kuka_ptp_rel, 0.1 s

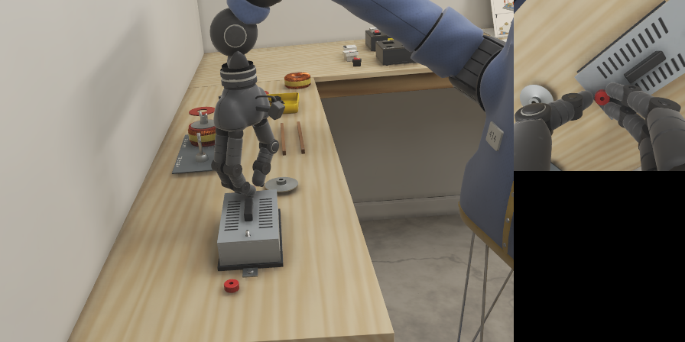R joints 129 21 -105 109 -77 34 138, 655 6 78, -1 0 -100, 78 63 0, 16, tips 0 -20 176, 15 18 177, -15 18 178. Torso joints 445. Camera 746 914 494, -10 -91 -40, -98 15 -9

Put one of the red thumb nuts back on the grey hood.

PTP_REL {A1 0.73, A2 -0.26, A3 -0.88, A4 -0.11, A5 0.74, A6 0.54, A7 -10.67}
GRIP(23.6)
SET_thumb({thumb_x 0.0, thumb_y -0.8, thumb_z 1.0})
SET_torso({t1 -1.1})
